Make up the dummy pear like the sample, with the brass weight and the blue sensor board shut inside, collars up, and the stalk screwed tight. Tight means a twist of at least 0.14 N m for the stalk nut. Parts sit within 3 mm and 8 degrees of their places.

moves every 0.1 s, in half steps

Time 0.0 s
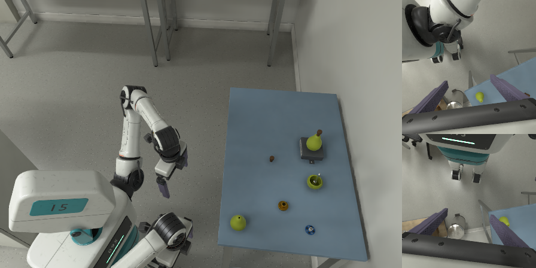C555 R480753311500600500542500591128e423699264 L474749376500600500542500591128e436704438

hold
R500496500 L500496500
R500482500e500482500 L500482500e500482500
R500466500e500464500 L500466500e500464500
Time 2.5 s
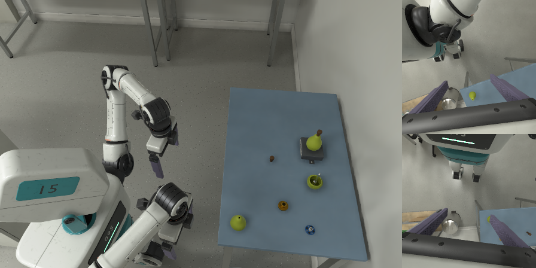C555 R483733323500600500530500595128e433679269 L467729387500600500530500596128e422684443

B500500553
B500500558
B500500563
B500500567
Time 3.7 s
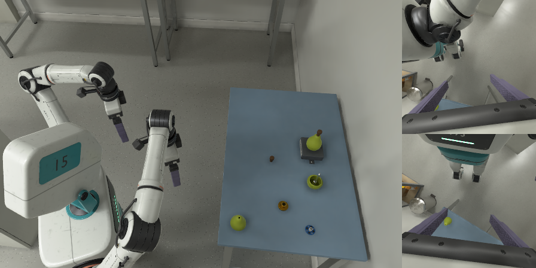C555 R470733383500600500465500594128e464679309 L419729424500600500465500594128e349684440

B500500583
B500500582
B500500580
B500500578
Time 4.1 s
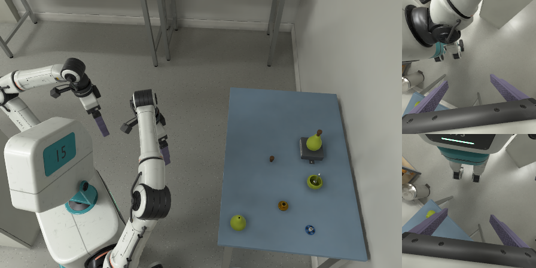C555 R456733401500600500443500582128e468679328 L396729428500600500443500582128e324684427

B500500576
B500500573
B500500569
B500500565
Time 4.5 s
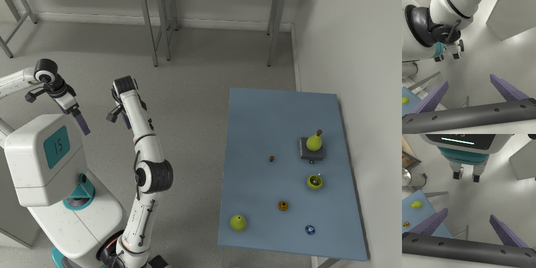C555 R439733414500600500426500567128e468679346 L375729427500600500426500567128e305684409

B500500560
B500500555
R502500501 B500500550
B500500545
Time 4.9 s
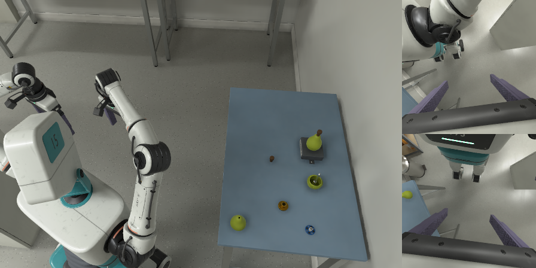C555 R425733421500600500415500553128e465679359 L359729423500600500415500553128e294684394

L502500501 B500500539
B500500533
B500500526
R501500498 B500500519
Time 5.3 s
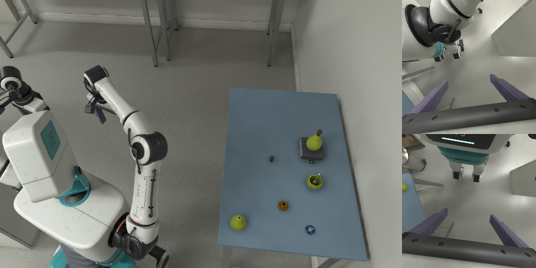C555 R416733425500600500410500544128e462679367 L350729419500600500410500544128e288684383

B500500513
R503498499 L502500501 B500500506
B504500502
B513500500
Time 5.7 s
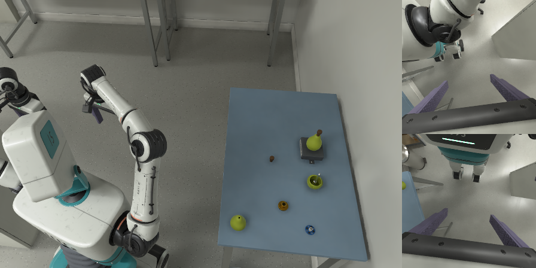C555 R414733425500600500409500542128e462679369 L349729418500600500409500542128e287684381

B525500500
B536500500
B546500500
R501502503 B554500500
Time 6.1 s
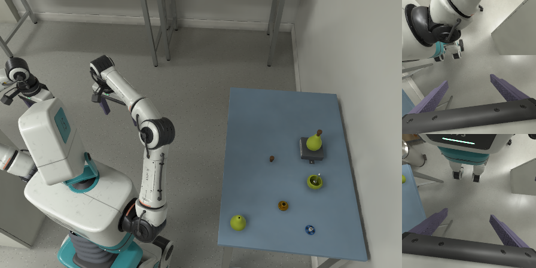C555 R420733439500600500409500542128e468679382 L355729432500600500409500542128e294684395

B560500500
B563500500
B564500501
B563500501
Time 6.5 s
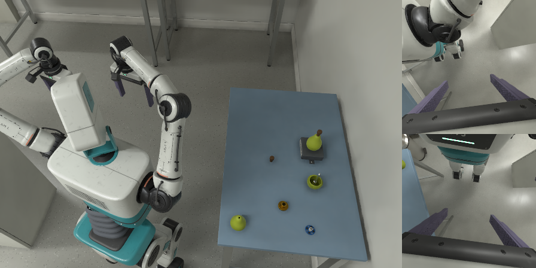C555 R432733464500600500409500542128e479679407 L366729457500600500409500542128e305684420

B559500500
B554500500
B547500500
B537500500
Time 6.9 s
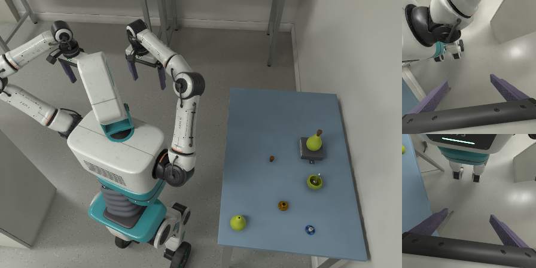C555 R442733486500600500409500542128e489679429 L376729479500600500409500542128e315684442

B526500500
B515500500
B505500499
B501500495
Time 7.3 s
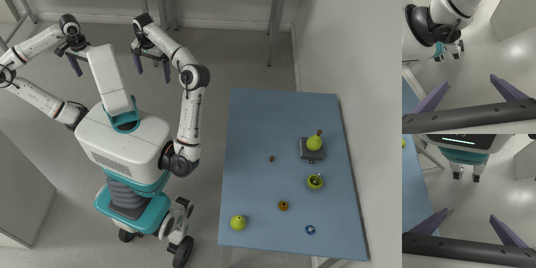C555 R445733493500600500409500542128e493679436 L380729486500600500409500542128e319684449

B502500489
B505500482
B507500475
B508500468
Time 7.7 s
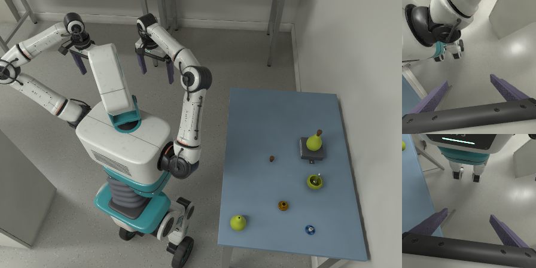C555 R450733493500600500411500547128e495679434 L385729490500600500411500546128e322684455

B509500462
B511499457
R502500501 L502500501 B513499451
B514499445
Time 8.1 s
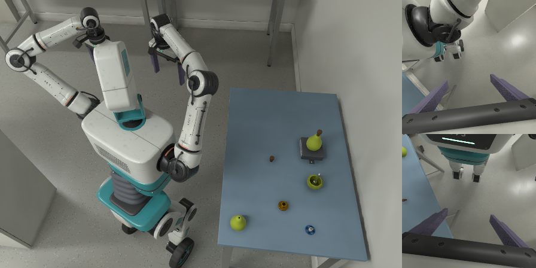C555 R464733493500600500418500558128e501679428 L399729498500600500418500558128e332684472

L502500501 B514500440
B515499436
B517499432
B518499429
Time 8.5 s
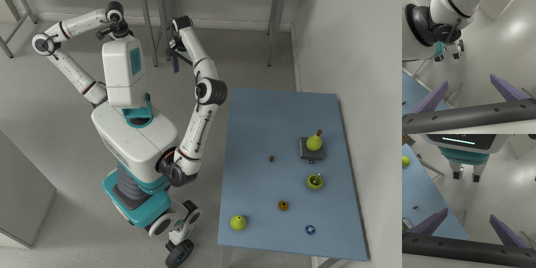C555 R481733489500600500429500571128e508679418 L418729505500600500429500570128e351683494

L502500501 B518499425
R501500498 B519499422
B519498420
B520498419
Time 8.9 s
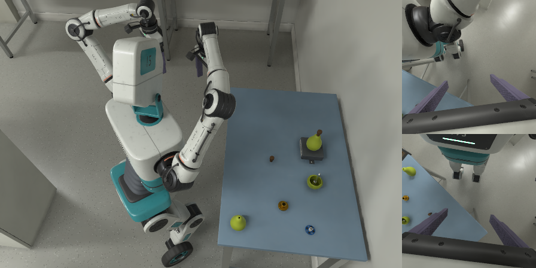C555 R507733478500600500450500587128e513679404 L450729511500600500450500587128e379683515

B520498418
B520499417
B520499416
B520499417
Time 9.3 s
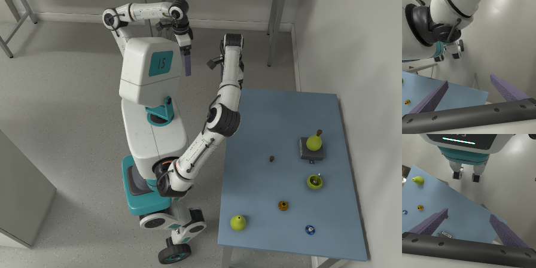C555 R528733461500600500474500597128e515679388 L481729507500600500474500596128e413683530

B520498419
B520498420
B519499422
B518499425
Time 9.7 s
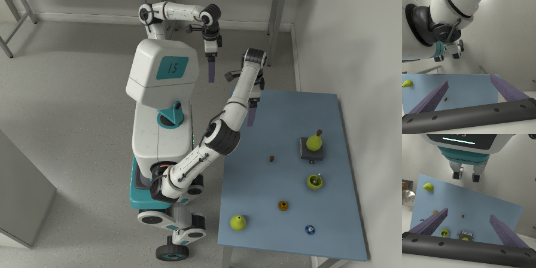C555 R544733441500600500498500600128e514679373 L510729497500600500498500600128e449683536

B517499429
B517499432
R500500500 B516499436
B514499441
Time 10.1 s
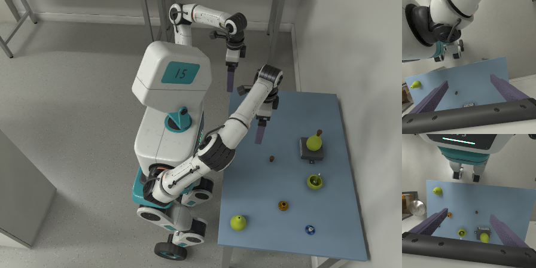C555 R553733420500600500519500598128e509679361 L531729482500600500519500598128e480683533

B513499446
B512499451
B511500456
B509500463
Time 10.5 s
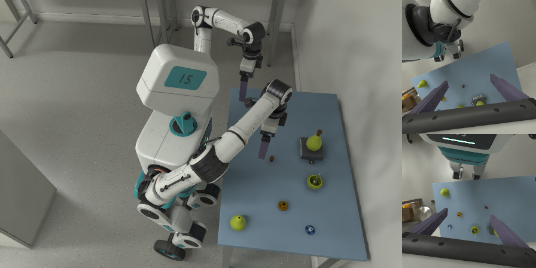C555 R557733405500600500534500594128e504679352 L545729469500600500534500594128e502683527

R499500502 L499500502 B507500469
B506500475
B505500482
R501500503 L499500502 B503500489
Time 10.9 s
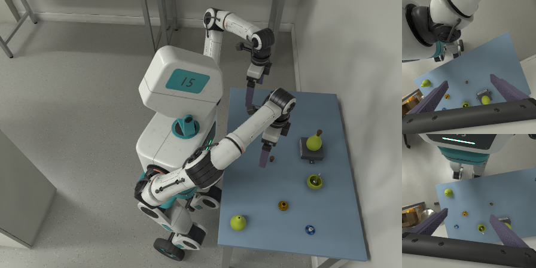C555 R558733397500600500542500591128e501679349 L551729462500600500541500591128e513683523

B501500495
hold
hold
hold
hold
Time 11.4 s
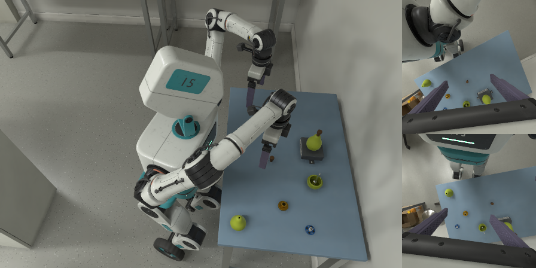C555 R558733396500600500542500591128e501679349 L551729461500600500542500591128e514684523

L502500501498498499500
L508502503496492499500
L517504506492484499500
L527504507485476499500e510528525
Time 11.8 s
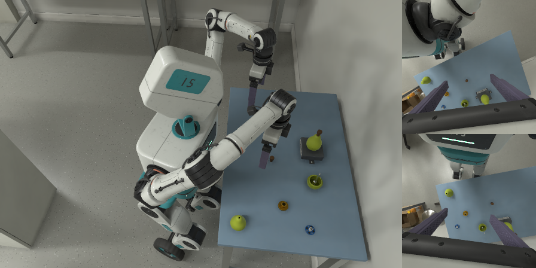C555 R558733396500600500542500591128e501679349 L553729462500600497536503593128e514685524

L538506511479468499500e516540533
L546512514476462502500e517550537
L552518514473456505500e520558539
L559524512470450507500e526568541
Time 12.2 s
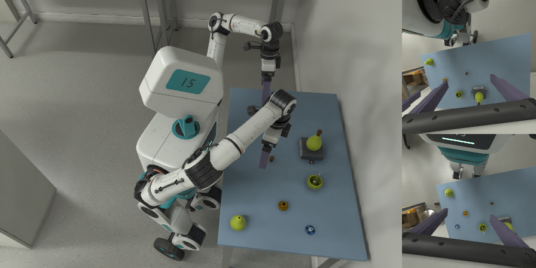C555 R558733396500600500542500591128e501679349 L561731464502598482513518598128e518696532

L564532510469446510500e531576538
L569540503469444517500e538584532
L572548493469442523500e545588524
L574556483469444528500e552594516
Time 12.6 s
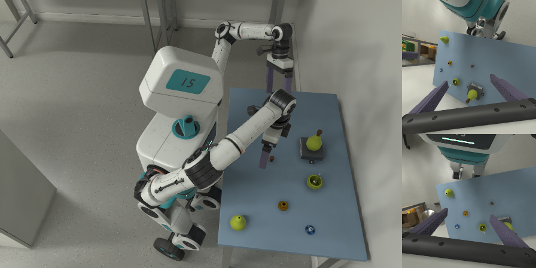C555 R558733396500600500542500591128e501679349 L578740465504590457464541584128e527714539

L570562469471448530500e555596506
L566566455474450533500e556594496
L559568440477454536500e561588483
L551568425481460538500e567584472
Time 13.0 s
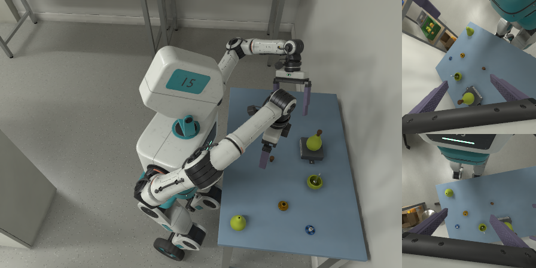C555 R558733396500600500542500591128e501679349 L591753458502581441430543557128e540735538

L543564413485464537500e563572465
L535558406488468534500e560560455
L524552405491474533500e554552453
L514546405494478530500
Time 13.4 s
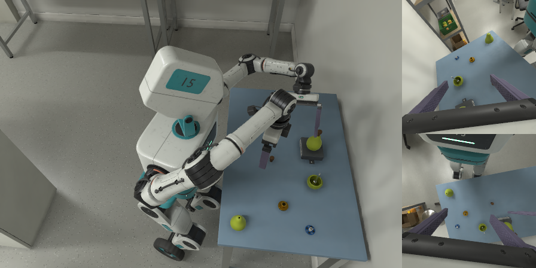C555 R558733396500600500542500591128e501679349 L600768436495573432407521530128e554750528

L506538409498482525500
L502532416499484521500e537528454
L498526427499488516500e528518463
L495520441500492513500e524512466
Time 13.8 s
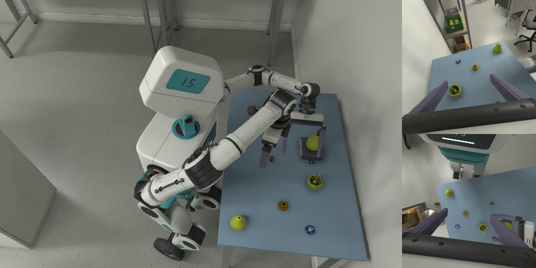C555 R558733396500600500542500591128e501679349 L601776417490571431402505519128e563757517

L496514456499494510500
L496508473500496506500
L498504489
L499500497500498500500
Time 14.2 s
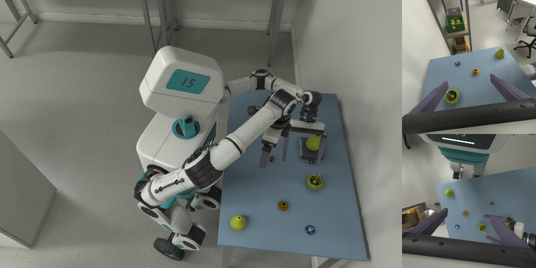C555 R558733396500600500542500591128e501679349 L600778410489571430401500516128e566758513

hold
hold
R496510494501500503460 L497508490500500500460
R487522487502502505460 L490520480500500500460
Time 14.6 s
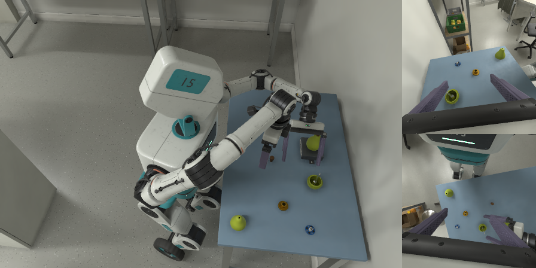C555 R557734396499600500542500591128e501679348 L600778409489571430401500515128e566759513

R480538478505504510460 L481538462500500500460
R472552469507506515500 L476550447498500499460
R465568460511506518500 L470566435500500500460
R458576456512508521460e498526434 L467572425500500500465
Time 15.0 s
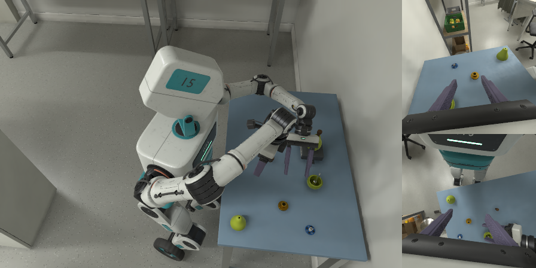C555 R552745389489599506546500589088e502683337 L594789399489571430401500516063e567764508

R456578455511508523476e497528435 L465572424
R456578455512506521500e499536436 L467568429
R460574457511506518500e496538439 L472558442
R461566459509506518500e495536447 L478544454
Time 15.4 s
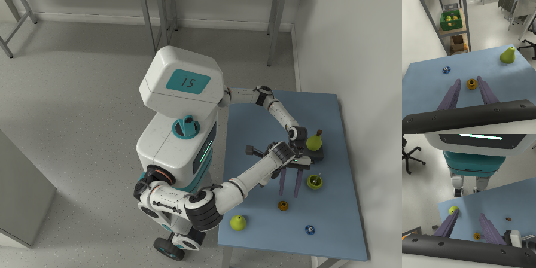C555 R543760381476596514550499587064e501690323 L588803384488571430401500516050e568773499

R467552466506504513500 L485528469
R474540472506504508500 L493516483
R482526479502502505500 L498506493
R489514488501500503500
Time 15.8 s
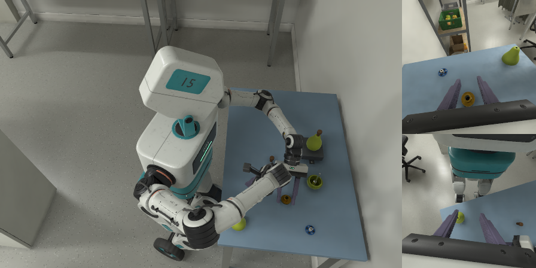C555 R537771373468593520553500585064e499696314 L585808378489571430401500516050e569775495

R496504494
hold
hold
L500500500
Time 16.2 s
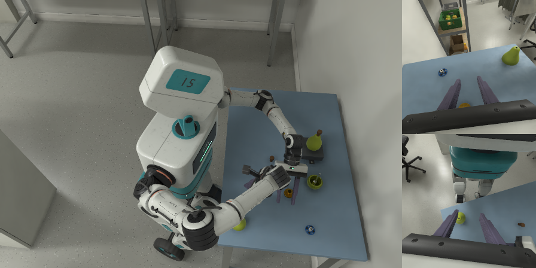C555 R536772372468592520553500585064e499696314 L585808378489571430401500515050e568775495

L501500503
L507500511
L514500522
L521500537
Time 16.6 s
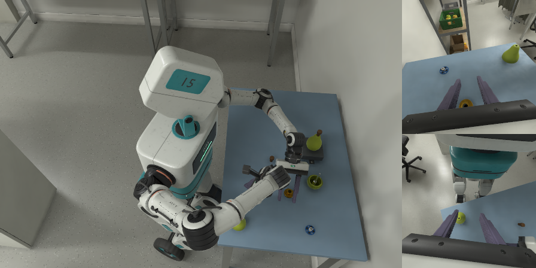C555 R536772372468592520553500585064e499696314 L587808382489571430401500515050e568774497

L526500547
L528502548
L527506545500502500500
L519520532
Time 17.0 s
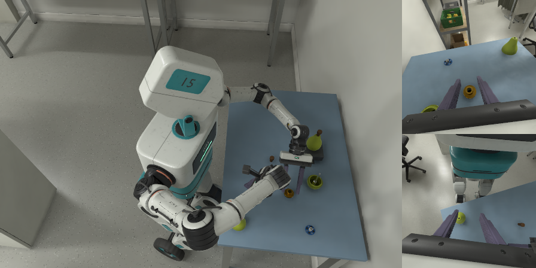C555 R536772372468592520553500585064e499696314 L593809392489571430401500516050e566772504

L511530517
L504530506
L501522503
L500512500
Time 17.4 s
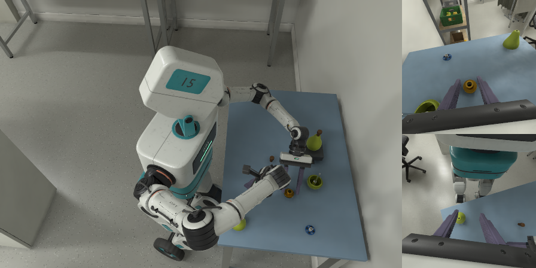C555 R536772372468592520553500585064e499696314 L594815393488571430401500516050e564774505

hold
L500500500
L500500500501500498460
L500500500501500498460
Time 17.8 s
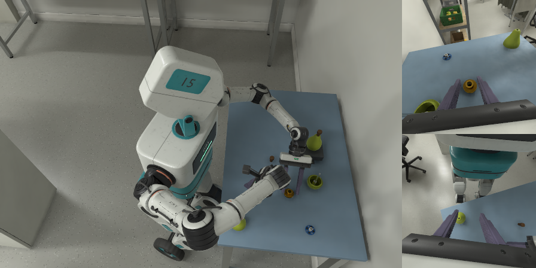C555 R536772372468592520553500585064e499696314 L594815393489571430401501516050e564774505

L500500500500500500460
hold
L500500500500500500460
hold
hold
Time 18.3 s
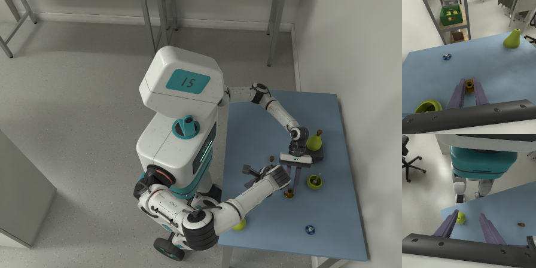C555 R536772372468592520553500585064e499696314 L594815393489571430401501516023e564774505

hold
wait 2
L506488502500498500500
L515476505499492502500
L529458508499480502500
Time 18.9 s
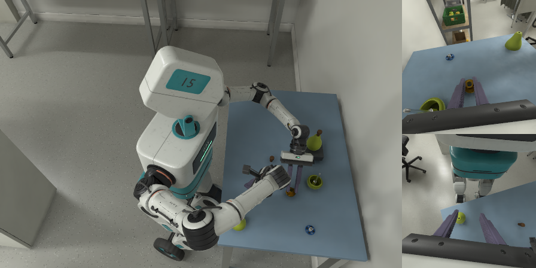C555 R536772372468592520553500585064e499696314 L596813394490571430401500514023e564773506

L540444512500468500500
L554430516500450500500
L560424521499434502500
L564422524499426502500
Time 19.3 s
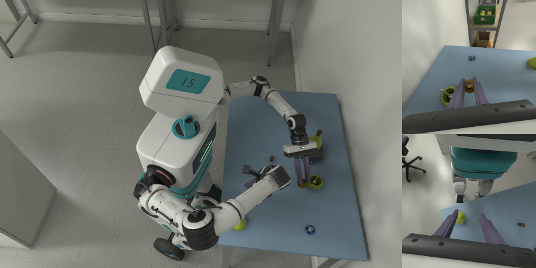C555 R536772372468592520553500585064e499696314 L608797398520571433404500471023e565766510

L564426524498424499500
L562442523498430499500
L555462523497440501500
L544484519499458502500
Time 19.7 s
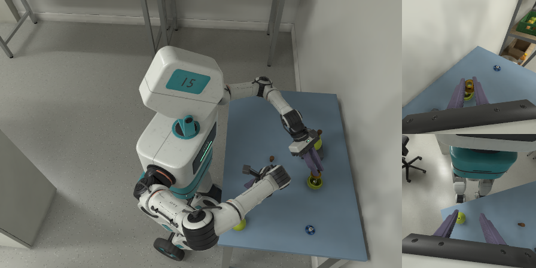C555 R536772372468592520553500585064e499696314 L621786403550570449429499429023e568764506

L535498516500472500500
L524506510500484500500
L513508505500494500500
L506506502500498500500
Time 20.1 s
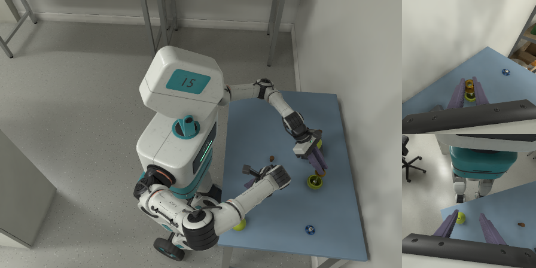C555 R536772372468592520553500585064e499696314 L625787405554571455437499422023e570764504

hold
hold
L500512500501500498500
L500526500501500496500
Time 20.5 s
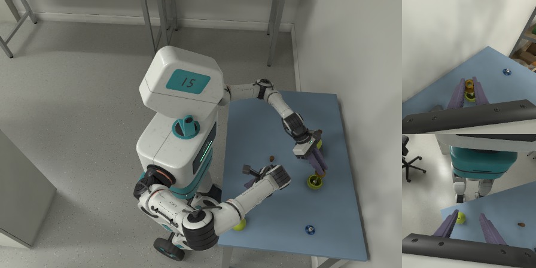C555 R536772372468592520553500585064e499696314 L626788405555571455437500422023e569765504

L500548500
L500564500
L500570500
L499564502
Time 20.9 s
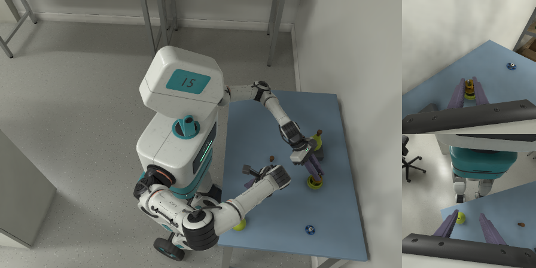C555 R536772372468592520553500585064e499696314 L626801405556570456437501422023e566770505

L499552502
L500538500
L500526500502500501500
L500516500
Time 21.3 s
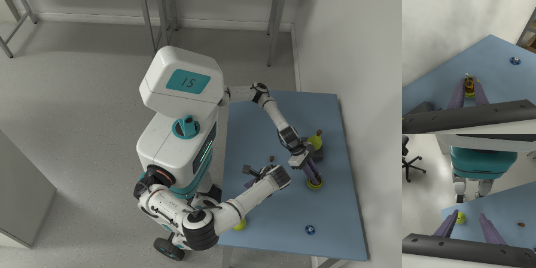C555 R536772372468592520553500585064e499696314 L626810405556570456437501422023e564773506

L498508499
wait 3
L500500500500500500510
L500500500500500500503
hold
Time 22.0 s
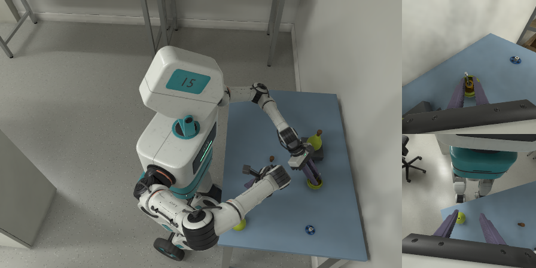C555 R536772372468592520553500585064e499696314 L626811405556571456437501422023e564774505

hold
hold
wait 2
L500490500
L500482500
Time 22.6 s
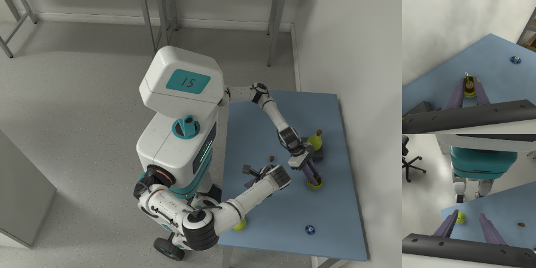C555 R536772372468592520553500585064e499696314 L626810405556571456437501422026e564773505

L497476503
L491474507
L487458513e504476514
L481442512
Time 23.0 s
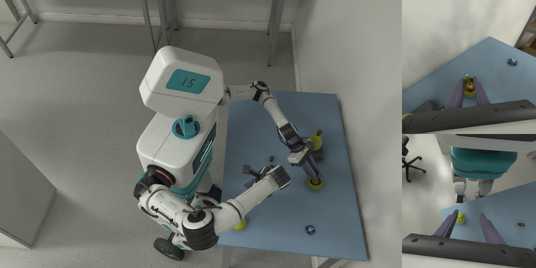C555 R536772372468592520553500585064e499696314 L624803407556570456437501422026e565770507

L478436509502498501500
L476442496503496503516
L478464471504496508500
L484488448505492510500
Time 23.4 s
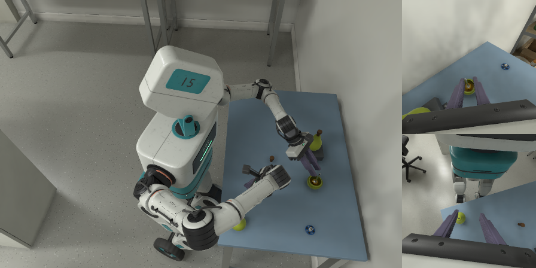C555 R536772372468592520553500585064e499696314 L619792405555572458439501421026e569767503

L487512426506490513500
L489528409508488513500
L491534404510486514500
L492536402510486514500
